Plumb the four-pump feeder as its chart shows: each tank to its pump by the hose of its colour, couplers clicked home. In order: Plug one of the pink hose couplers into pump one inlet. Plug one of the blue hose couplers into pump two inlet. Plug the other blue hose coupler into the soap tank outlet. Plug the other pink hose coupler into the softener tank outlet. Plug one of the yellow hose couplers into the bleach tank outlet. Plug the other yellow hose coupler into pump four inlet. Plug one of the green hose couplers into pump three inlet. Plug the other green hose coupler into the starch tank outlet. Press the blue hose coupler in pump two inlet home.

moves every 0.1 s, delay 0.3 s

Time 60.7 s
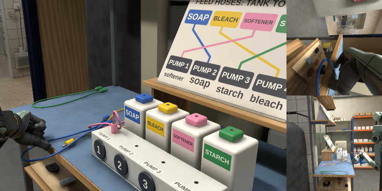C519 R426611461562564545444495583010t523536628i523577630m508553590r486548579e337612426

hold
Ri501495500
Ri500495500
Ri500495500
Rt499502499i500495500
Rt499504499i500495500
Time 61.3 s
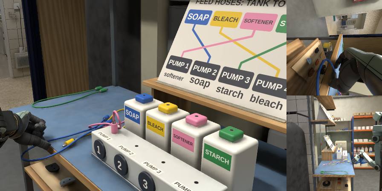C519 R426611461562564545444495583004t523540629i524573631m508553590r486548579e337612426

Ri501495500
Rt500504500i500495500
Rt500504500i500495500
Rt500505500i501495499
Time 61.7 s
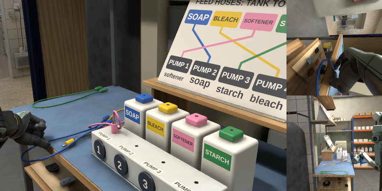C519 R426611461562564545444495583000t522542629i525567631m508553590r486548579e337612426

Rt501504497i501496497
Rt502514492i503487492m500500497r500501497
Rt503521487i504480486m500499496r500500496
Rt503523486i505479485
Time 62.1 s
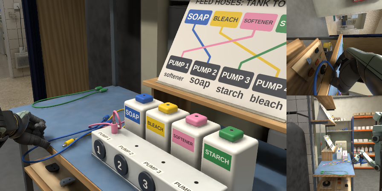C519 R426611461562564545444495583000t522544630i525564632m508553590r486548579e337612426

Rm500500496r500500497
Rm500500496r500500497
Rm500500496r500500497
Rm500500496r500501497
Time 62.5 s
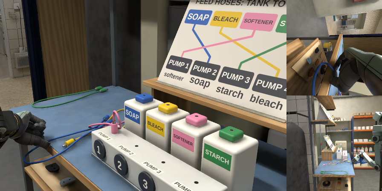C519 R426611461562564545444495583000t523545629i525563630m508552586r486548576e337612426

Rm500500496r500501497
R500499500m500500496r500501497
R501496500m500500497r500501497
R501492499m500501498
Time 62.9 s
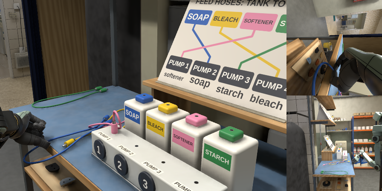C519 R426611461562564545444495583000t522546629i525563630m508552582r486549573e337612426

R502486496500502500500m500501498r500501498
R504481493500503500500m500501499r500501499
R510482486500505500500m500501499r500501499
R516488480500507500500
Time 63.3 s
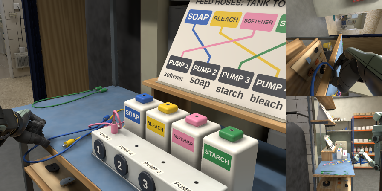C519 R427609461562564545445495583000t522546629i525563630m508553577r486550569e338612426

R519496475500508500500
R521503473500509500500
R522508474500509499500
R521512477500508499500
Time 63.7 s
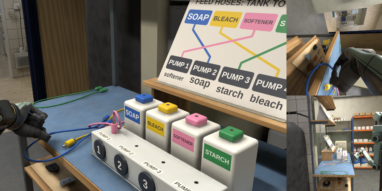C519 R431602455565564540451495587000t522546629i525563630m508554576r486551567e345612425

R518515482500507500500
R515514487499505500500
R510510491499503500500
R506506494499502500500
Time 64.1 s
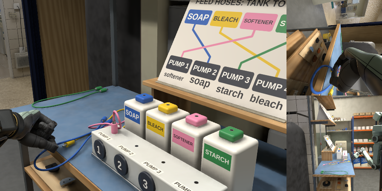C519 R441605443570564533462494592000t522546629i525563630m508554576r486552567e348612423

hold
R501500500
hold
R500500500500501500500
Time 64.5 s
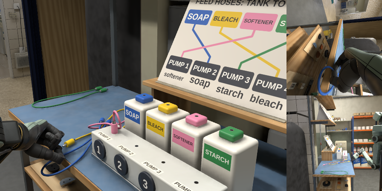C519 R445610438571564529467494594000t522546629i525563630m508554576r486552567e349612423

hold
R500500500
R504499502500499500500
R509498504500497500500
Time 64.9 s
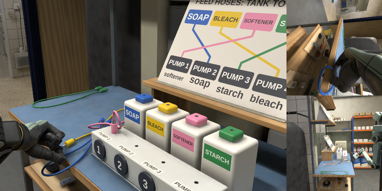C519 R446610438571564528468495595000t522546629i525563630m508554576r486552567e349612423

R516498507500496499500
R519499509500495500500
R516499507500496500500
R511500505501497500500t503519489i504483489
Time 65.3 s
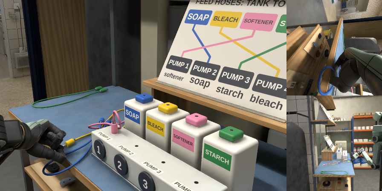C519 R447609439571564529466495594000t522546629i525563630m508554576r486552567e351612422

R505500503t502517490i503484490
Rt502516491i503485491
Rt501512494i502489494m500500499r500501499
hold
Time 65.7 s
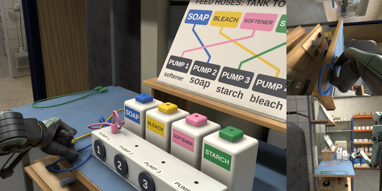C519 R454609442569564533461495592000t522546629i525563630m508554576r486552567e359611420

Rt501511494i501490494
Rt501514492i501487492m500500501r500500501
Rt501513493i501488493
Rt501511494i502490494
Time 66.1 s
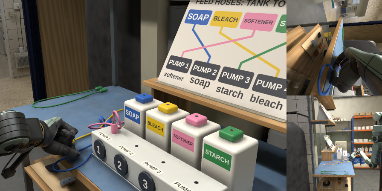C519 R454609442569564534460494591000t523545629i527563631m508554575r486552567e359611420

hold
hold
Ri502489494
Rt501512493i502489493
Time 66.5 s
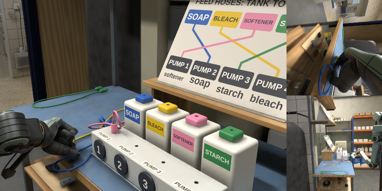C519 R454609442569564534460494591000t522545629i525563631m508554576r486552567e359611420

Rt501511494i501490494m500500501r500499501
Rt500505496i498496496m500499505r500498504
Rt499497499i497506499m500498510r500499506
Rt500494500i498510500m500501509r500497509
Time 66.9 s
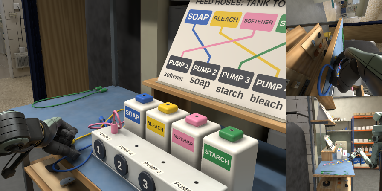C519 R455609442569564534460494591000t524545629i528562631m508554576r486552567e359611420

Ri498511500m500500508r500498508
Ri498507501m500500505
Ri500502500r500500503
hold
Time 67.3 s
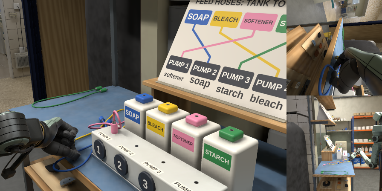C519 R455609442569564534460494591000t522544628i525566630m508552583r486551572e359611420

R500497500t500498500i500501500
R500490500
R501482500
R501477500
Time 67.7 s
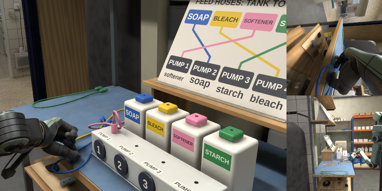C519 R454609442569564534460494591005t522539629i524574630m508553590r486549580e359611420

R500477501500500501500t500497500i500503500
R500482503501503503500t500496500i499504500
R500488506504507506500
R500492510507511509500
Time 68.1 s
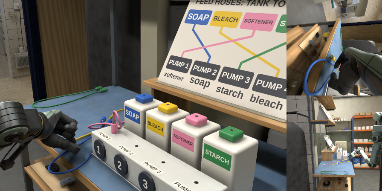C519 R455603442569564534460494592007t522537629i524575631m508553590r486549580e363611419

R500495513508515512500
R501497516509517514500
R501498518511517515500
R502500519512517515500
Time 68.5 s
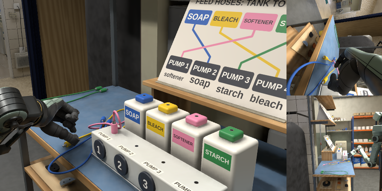C519 R455596445566569531471486595013t522534629i523579631m508553590r486549580e365610419

R503501520512517515500
R503501521511517515500
R503501521511517516500
R504500521511516516500
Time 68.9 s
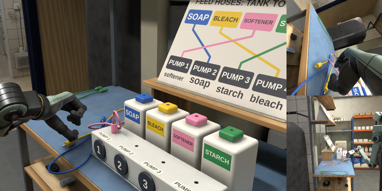C519 R455596452556579526501468595013t522534629i523579631m508553590r486549580e361611421

R506500522511516517500
R507501523510516518500
R507501524509515518500
R508500524508515518500
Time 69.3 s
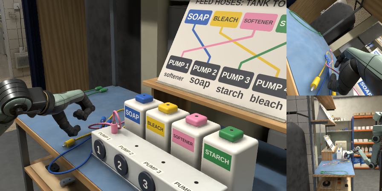C519 R456596462542587527534458584013t522534629i523579631m508553590r486549580e359611424

R509499525507515519500
R511499526506515520500
R512499526505515520500
R513499526504515519500
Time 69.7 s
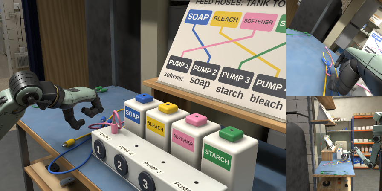C519 R458597472523592532564461566013t522534629i523579631m508553590r486549580e363611426

R513499524503514517500
R511501521502512514500
R509505516501509510500
R506509509500505505500
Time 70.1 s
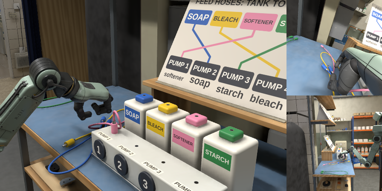C519 R463597484502593536587481546013t522534629i523579631m508553590r486549580e375608432

R503509504
R501504502
hold
R500500500
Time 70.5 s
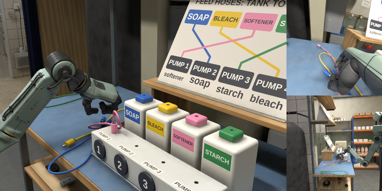C519 R467599491491592538594495533013t522534629i523579631m508553590r486549580e381605436

hold
R500500501500502500500
R498501504500507500500
R497504508500511500500
